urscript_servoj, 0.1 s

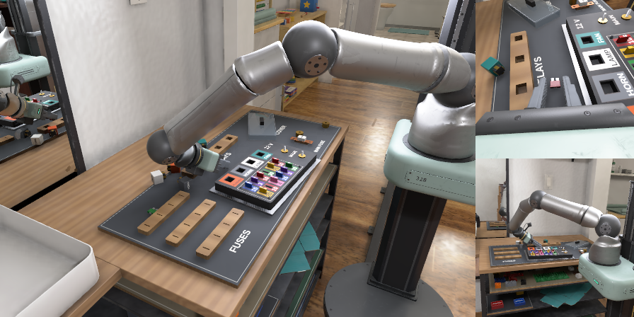R joints 44 71 -23 66 -18 85 -41, 220 -506 29, -82 14 -55, 17 98 0, 26. Torso joints 481. Base. Camera 948 -71 521, -77 -41 -49, -47 88 0
servoj([0.7654, 1.2455, -0.3980, 1.1542, -0.3164, 1.4868, -0.7210])
rq_move(195)
set_torso([0.481])
set_base([0.000, 0.000, 0.0000])

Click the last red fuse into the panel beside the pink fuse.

servoj([0.7653, 1.2455, -0.3970, 1.1579, -0.3155, 1.4811, -0.7197])
set_base([0.000, 0.000, 0.0001])
